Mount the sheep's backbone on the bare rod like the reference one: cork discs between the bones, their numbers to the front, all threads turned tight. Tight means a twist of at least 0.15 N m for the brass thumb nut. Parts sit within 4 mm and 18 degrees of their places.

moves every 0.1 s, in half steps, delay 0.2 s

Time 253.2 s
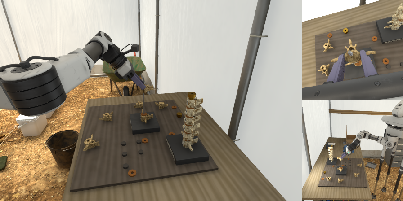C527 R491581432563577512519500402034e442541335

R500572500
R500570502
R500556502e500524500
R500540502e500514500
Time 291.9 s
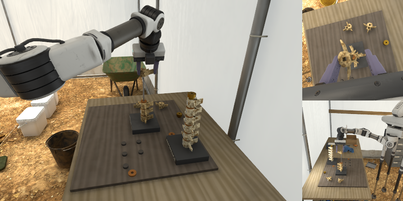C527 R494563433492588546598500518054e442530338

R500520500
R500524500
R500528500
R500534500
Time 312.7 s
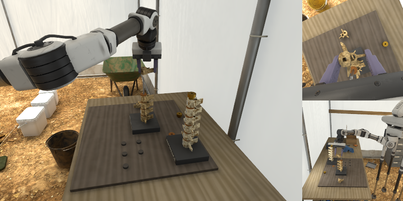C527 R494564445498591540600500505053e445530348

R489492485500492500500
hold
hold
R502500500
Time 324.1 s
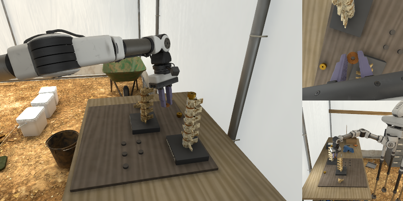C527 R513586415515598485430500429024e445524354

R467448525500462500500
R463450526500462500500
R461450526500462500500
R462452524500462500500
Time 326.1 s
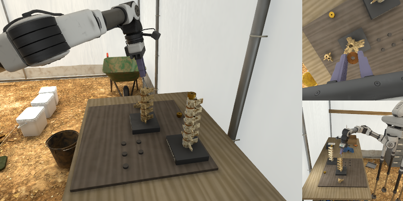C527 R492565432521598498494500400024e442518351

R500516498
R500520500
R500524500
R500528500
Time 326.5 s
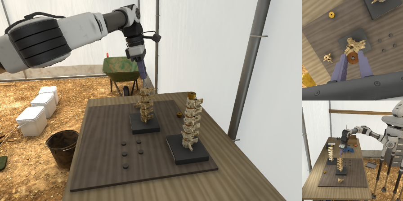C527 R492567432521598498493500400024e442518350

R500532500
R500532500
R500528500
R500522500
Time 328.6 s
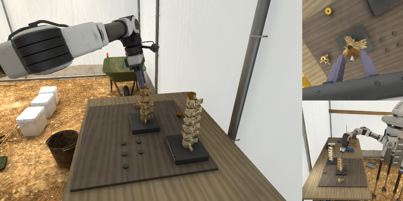C527 R488572433521598498490500400035e443519350

R474522560499534496500
R485550562499536496500
R490562561499538496500
R491568557497538495500
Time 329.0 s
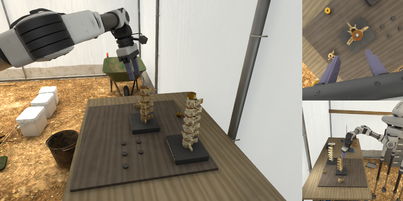C527 R482570441523597493470500405063e443516358

R492572552497538495500
R493574550497538497500
R495574548497538495500
R500572551497538495500
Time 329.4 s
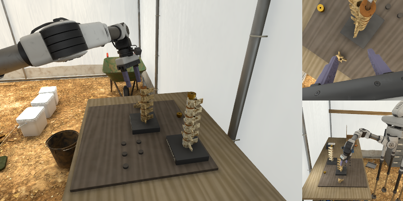C527 R479584454523596484444500417066e445522374

R504570554497538497500
R508568553497538497500
R511566548497534497500
R511556533499522498500
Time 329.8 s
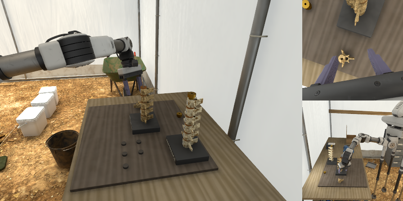C527 R479600465520595475423499436066e444532392

R506542518500510498500
R504522507
hold
hold
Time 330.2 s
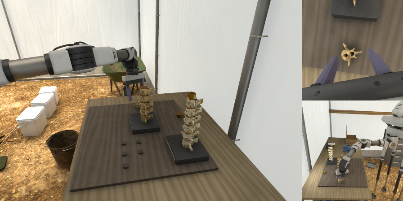C527 R481612472517594470413500451066e440542406

hold
hold
R503508497
R504516493
R504528493
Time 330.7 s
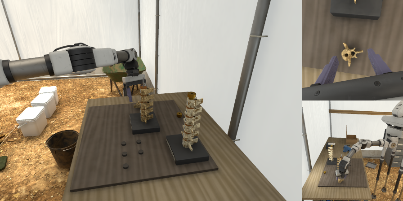C527 R481613472517594471413500451066e440542406

R505536497
R502532499
R500522500
hold
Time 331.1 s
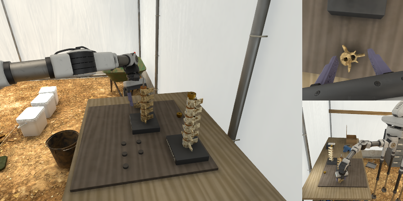C527 R482620471517594470413500451066e440545406

hold
R500500500
hold
R500500500500500500460
R500500500500500500460
R500500500500500500460
hold
R500500500500500500460
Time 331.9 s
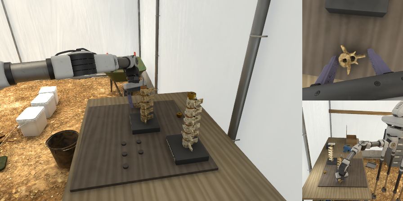C527 R482621471517594471413500451066e440546406

R500500500500500500490
R500500500500500500490
R500500500500500500490
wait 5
R500478500498496500500
R500456498500492500500
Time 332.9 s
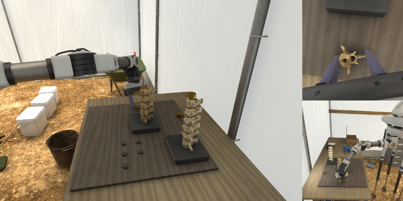C527 R482621471517594471413500451053e440546406

R503446497500480500500
R504450493500468500500
R503454495500462500500
R506460493500462500500
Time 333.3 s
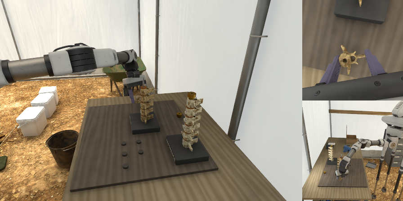C527 R483612471520594472419500442053e441541403

R506464493500462500500
R504464493500462500500
R504464493500462500500
R504464491500460500500
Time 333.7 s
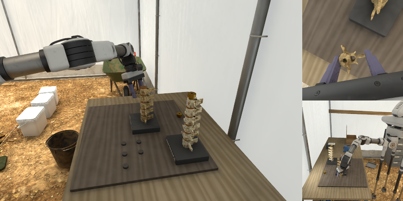C527 R484604469527594479439500421053e443534396

R505466489500460500500
R505466489500462500500
R504466491500462500500
R504466491500462500500
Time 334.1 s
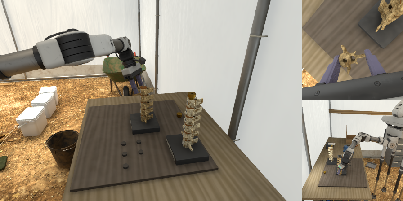C527 R484596467532594488464500407053e444529388

R503466488500462500500
R503466486500462500500e504490458
R505466487500462500500
R505468487500462500500
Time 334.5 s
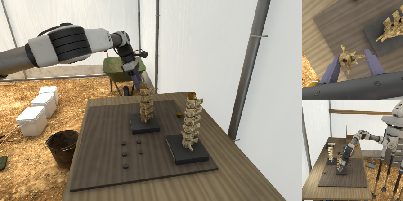C527 R485589465534594497492500400053e445524379

R503468486500462500500
R503468486500462500500
R503468486500462500500
R504468484500462500500
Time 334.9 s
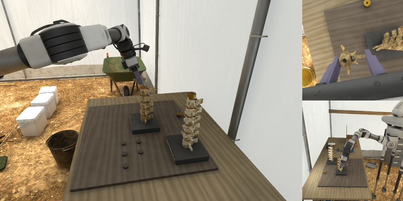C527 R486582462533594507521500402053e445522370

R504468482500462500500
R504468482500462500500
R504470482500462500500
R504472482500462500500
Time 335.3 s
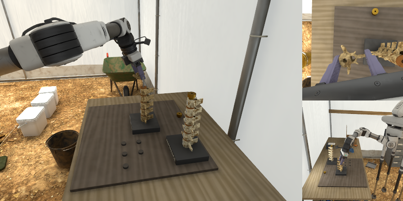C527 R487575459530594516548500412053e445521362

R505472481500462500500
R505472479500462500500
R505472477500462500500
R504474476500460500500
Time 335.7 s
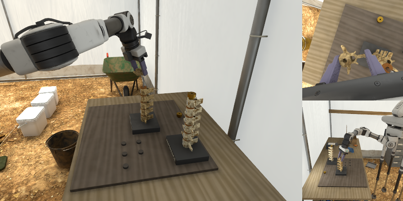C527 R488569455524594524570500429053e444521355

R504478474498460500500
R504480472498462500500
R505484470500462500500
R506488466500462500500
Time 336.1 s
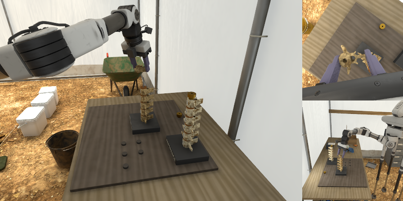C527 R489563449515594530590500455053e444523349

R508492467500462500500
R506494466500462502500
R506496464500462500500
R507498463498462500500
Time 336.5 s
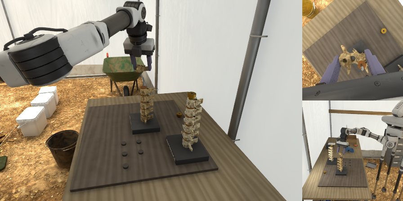C527 R490561443507594533598500479053e444526345

R507500463498462500500
R506500464500466500500
R506500464500474500500
R505500468500484500500
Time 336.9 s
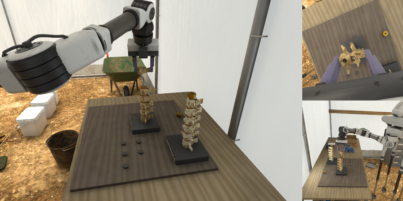C527 R492561434497594534600500510053e443530342

R504500482500492500500
R501500494
hold
hold
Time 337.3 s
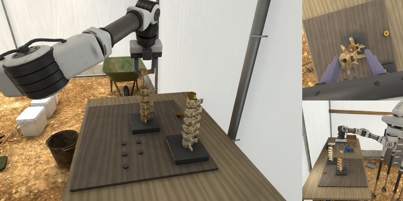C527 R492561429494594534598500518053e443531340

R504502511
R508506520
R509508523
R508508516
R504508509
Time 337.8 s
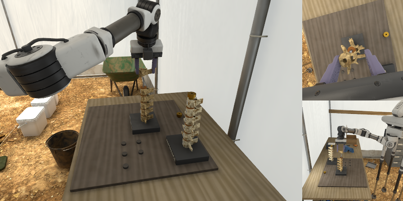C527 R493561432494594533598500518053e444531342

R501510502
R500512500
R500514498
R500520498
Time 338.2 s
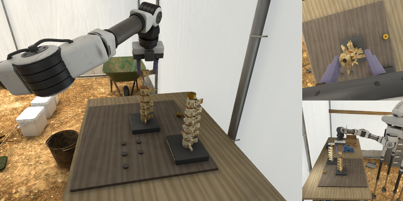C527 R494563434494594533598500518053e444532344

R500524500
R500528502
R500530500
R500526500
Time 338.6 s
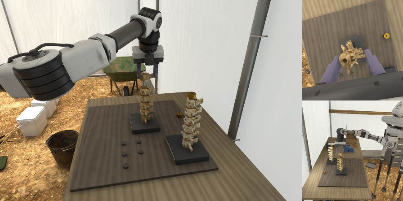C527 R494567434494594533598500517053e445534343

R500520500
R500516500
R500512500
R500506500
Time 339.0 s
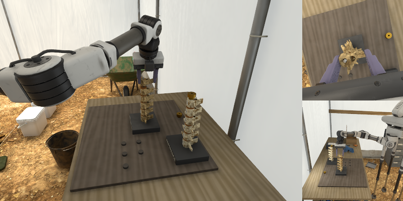C527 R494573434494594533598500517053e445536342

hold
hold
R500502500500500500511
hold
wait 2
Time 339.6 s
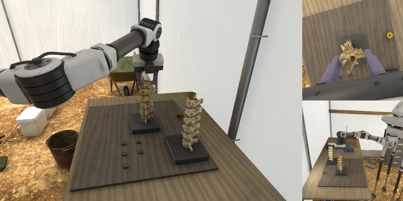C527 R494574434494594534598500517053e445537342

hold
R500498500
hold
hold
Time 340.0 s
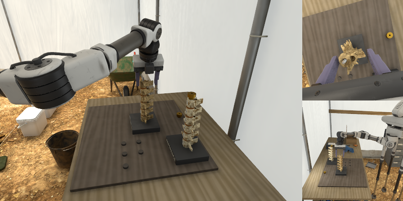C527 R494574434494594534598500517064e445537342

hold
R503482488
R505462477500500500476
R513434470
R519420472
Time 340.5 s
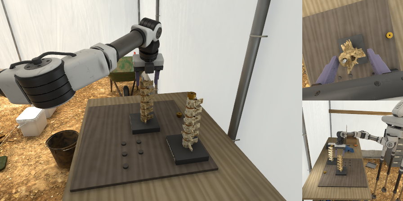C527 R495572432494594533598500517064e444536341

R527432482500502500500
R536462494502506500500
R553506508506514501500
R566542517508520500500
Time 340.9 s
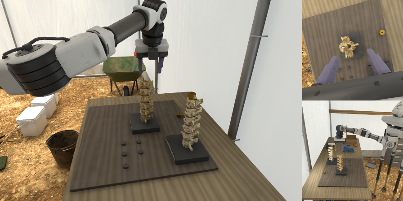C527 R499558427494594534599500516064e444529344

R569568520510526500500
R569578522513530499500
R566584524513532497500
R564586525513530497500
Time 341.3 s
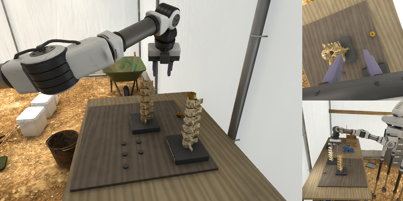C527 R513567431499592540600501501040e446536350

R560588526511528496500
R555590527509524498500
R546594531507516497500
R535596533
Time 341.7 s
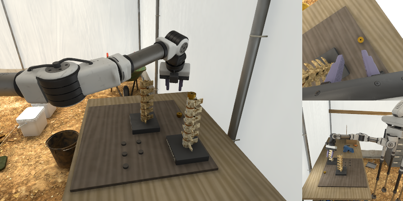C527 R525583436508588546598500482040e448544354

R521594534
R511586533500500500500
R506566526
R502544517
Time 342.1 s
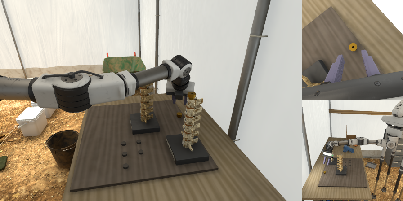C527 R532605443512587548597500475040e448555368

R502520509
hold
R500500500
hold
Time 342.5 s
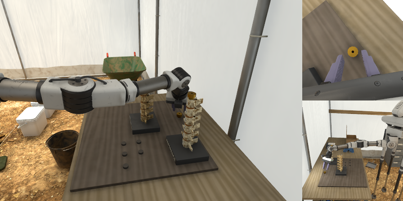C527 R533613447512587548597500475040e448558372

hold
R501504504
R502510509
R503518513
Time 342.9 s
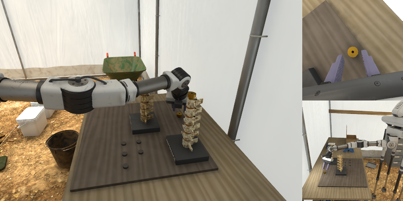C527 R533613446512587548597500475040e448558371

R503526513
R501530513
R503528507
R501520502
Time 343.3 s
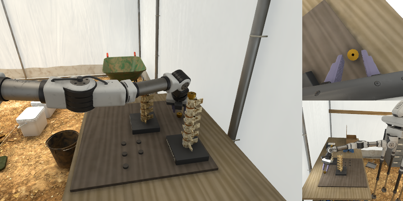C527 R533617449512587548597500475040e447560377

R500512500
R500506500
hold
R500500500
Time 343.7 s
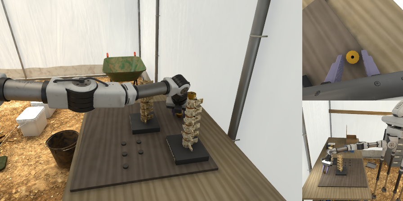C527 R534621450512587548597500475040e447561378

hold
R500500500500500500460
hold
R500500500
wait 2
